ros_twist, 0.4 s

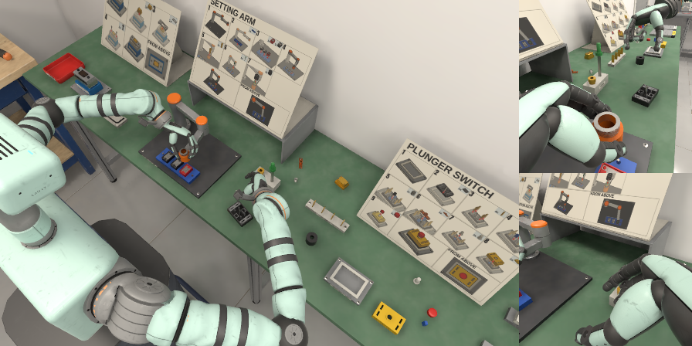R 460 -133 145, -17 67 -72, 97 25 0, 35, tips 13 7 105, 12 72 106, 5 36 62. L 437 95 117, -48 -50 -72, -72 69 0, 24, tips 12 -22 104, 20 -55 105, 5 -60 105. Base. Camera 66 -523 1089, 41 34 -85, 63 -77 0

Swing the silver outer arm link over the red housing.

right_twist: {linear: {x: 0.000, y: 0.000, z: 0.000}, angular: {x: 0.00, y: 0.00, z: 0.00}}
right_gripper: {position: 0.035}
right_thumb: {thumb_x: 0.000, thumb_y: 0.000, thumb_z: 0.000}
right_index: {index_x: 0.000, index_y: 0.000, index_z: 0.000}
right_middle: {middle_x: 0.000, middle_y: 0.000, middle_z: 0.000}
left_twist: {linear: {x: -0.006, y: 0.011, z: 0.000}, angular: {x: 0.00, y: 0.00, z: -0.06}}
left_gripper: {position: 0.009}
left_thumb: {thumb_x: 0.000, thumb_y: 0.000, thumb_z: 0.000}
left_index: {index_x: 0.000, index_y: 0.000, index_z: 0.000}
left_middle: {middle_x: 0.000, middle_y: 0.000, middle_z: 0.000}
cmd_vel: {linear: {x: 0.000, y: 0.000}, angular: {z: 0.000}}
